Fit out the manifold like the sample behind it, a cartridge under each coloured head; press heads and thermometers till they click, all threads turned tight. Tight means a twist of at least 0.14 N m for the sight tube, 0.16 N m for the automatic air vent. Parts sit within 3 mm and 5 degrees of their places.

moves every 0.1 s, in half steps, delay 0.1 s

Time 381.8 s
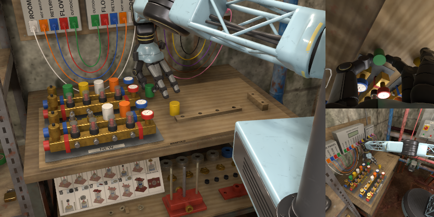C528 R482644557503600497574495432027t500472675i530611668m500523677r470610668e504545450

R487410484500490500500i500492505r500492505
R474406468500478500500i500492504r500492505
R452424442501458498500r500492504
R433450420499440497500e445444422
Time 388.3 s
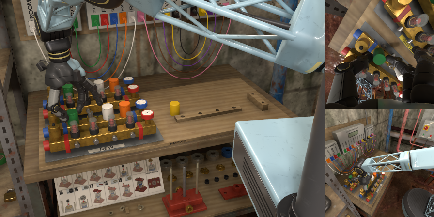C528 R424634489503600504554495584036t500468675i530596676m500528677r470595676e475516396

R513456505t500487501i500516490m500512501r500517490e507474492
R533466515t500494501i500515489r500515490e509476495
R556486522i500513490r500512491
R585496536500500500500t500501500i500509493m500501500r500509493
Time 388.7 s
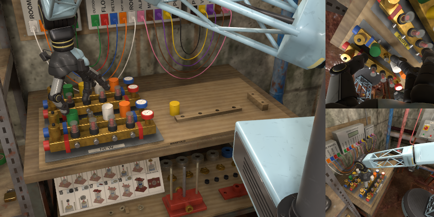C528 R428627491503600504554495584061t500456676i530614665m500540678r470615665e477511395

R605498546i500506496r500505496
R618498551e528466533
R621498552e529470535
R622500550r500501499e533472541
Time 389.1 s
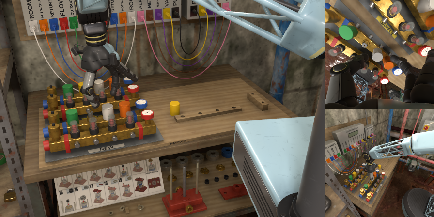C528 R452627502502600504554495584062t500456676i530625657m500541678r470624658e482503401

R622500550e535474546
R621500552e535478546
R619500552e537482549
R618506549e538488552
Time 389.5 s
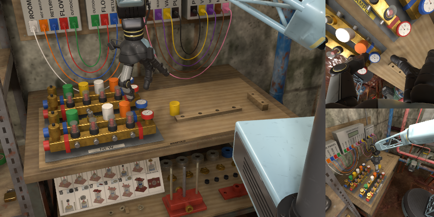C528 R479627513502600504554495584062t500456676i530625657m500541678r470623658e490497411

R613514547e537496553
R594534539e529510552
R569548532e520522547
R542542519e509522532
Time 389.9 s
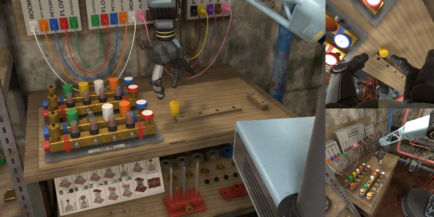C528 R501632523503600504554495584062t500456676i530625657m500541678r470623658e498497423

R520528508
R508512501
hold
R500498500500498500500
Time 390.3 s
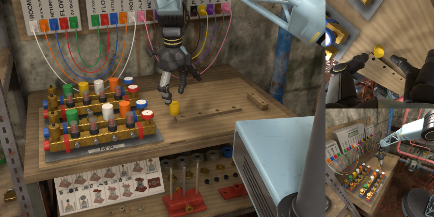C528 R505638524503600504554495584062t500456676i530625657m500541678r470623658e499500428

hold
hold
R501508498t500502500m500498500
R499518497t500505500m500495500
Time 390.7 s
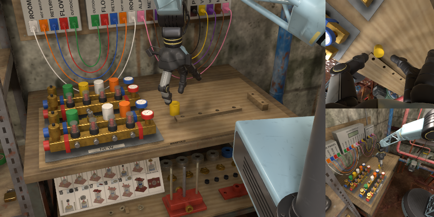C528 R505637525503600504553495584061t500456676i530625657m500541678r470623658e499500428

R498528499502502501500
R500532500t500505500m500495500
R501532498t500505500m500494500
R501528498t500505500m500494500
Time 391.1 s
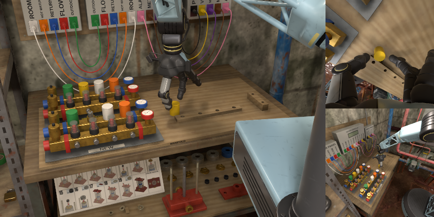C528 R505644524503600505554494584052t500461676i530625657m500536678r470623658e499503429

R500520500t500505500m500494500
R502512501t500505500m500494500
Rt500505500m500494500
Rt500505500m500494500
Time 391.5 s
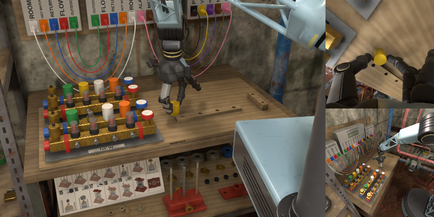C528 R505648524503600505554494584039t500466676i530625657m500529678r470623658e499505431

R500500500t500505500m500494500
Rt500505500m500494500
Rt500506499i500499501m500490497r500501499
Rt500519493i500496504m500471487r500498502
Rt500531486i500493506m500454474r500494505
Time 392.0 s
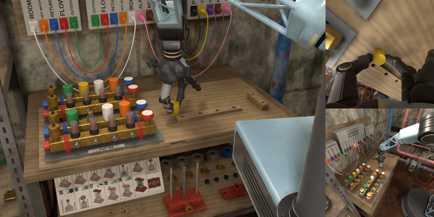C528 R505648524503600505554494584031t500470676i530624657m500524679r470623658e499506431

Rt500535484i500492507m500451470r500491507
Rt500535484i500490507m500450470r500491507
Ri500493505r500494505
R500498500i500494504r500497502
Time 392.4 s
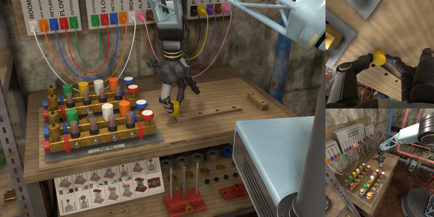C528 R505648524503600505554494584027t500472675i530615665m500523678r470612668e499506431

R500490500i500492505
R496478499
R482452491i500494504r500497502e491478473
R462426483i500495503e486464454
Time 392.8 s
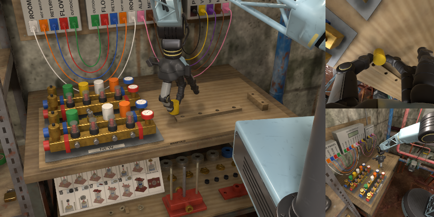C528 R505646524502600505554494584027t500472675i530606671m500523678r470609670e499504430

R429408468e480456436
R406406456i500499500e474460425
R386426446i500499500e466476424
R374452444i500499500e463494431
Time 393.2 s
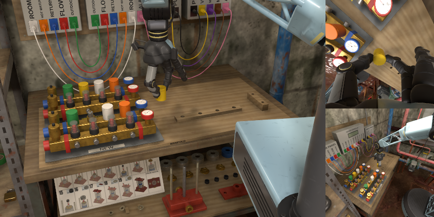C528 R491627518502600505554494584027t500472675i530601674m500523678r470606672e495495417

R372478443i500497501e462512440
R373494441i500496502e462522448
R375500442e465526454
R379500446i500496502e467528459
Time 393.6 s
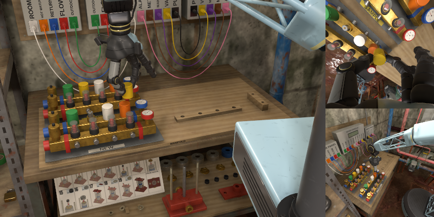C528 R463621505503600505554494584027t500472675i530599675m500523678r470606672e487497403

R398506453e471530469
R422510465e478528479
R452516479
R478520489
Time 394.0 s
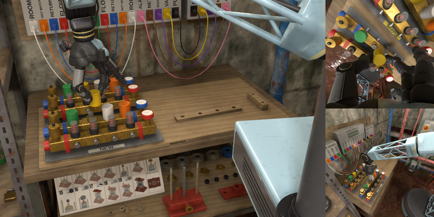C528 R441622495503600505554494584027t500472675i530595676m500523678r470606672e480503395

R493514497
hold
hold
hold
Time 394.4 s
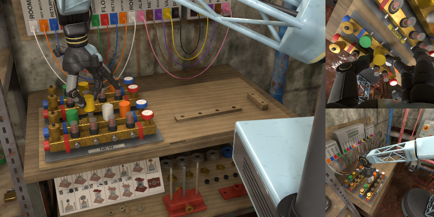C528 R438625493503600505554494584027t500472675i530595676m500523678r470606672e479505395

R502500501
R502504501
R502506501497500501500
R500508500
R502510501
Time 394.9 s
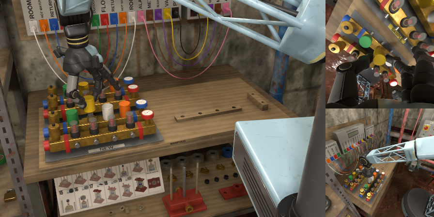C528 R438626493502600504554495584027t500472675i530595676m500523678r470606672e479506396

R502510501
R502510501
R500510500
R500510500
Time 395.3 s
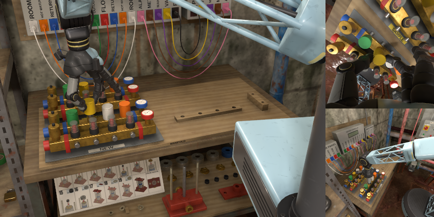C528 R438628493502600504554496584027t500472675i530595676m500523678r470606672e479507396

R500508500
R502510501
R502510501
R500510500
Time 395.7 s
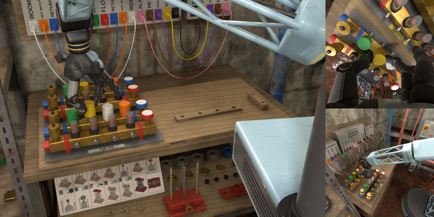C528 R438631493502600504554496584027t500472675i530595676m500523678r470606672e479508397

R501510498
R503510499
R502510501
R500512500
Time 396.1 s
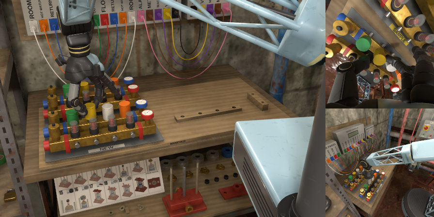C528 R438632493502600504554495584027t500472675i530595676m500523678r470606672e478509398

R501514498
R501516498
R500514500
R500518500
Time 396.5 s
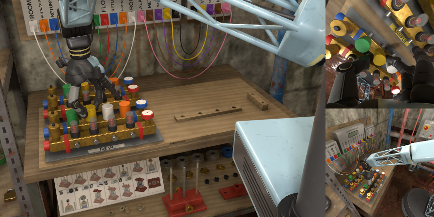C528 R438634493502600504554495584027t500473675i530595676m500523677r470606672e478510398

R501522498
R501524498
R501526498
R500526500
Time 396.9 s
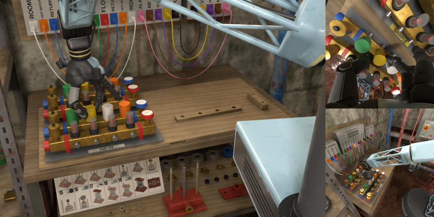C528 R438635493502600504554495584027t500473675i530595676m500523677r470606672e478511398

hold
hold
R501510498
R501502498
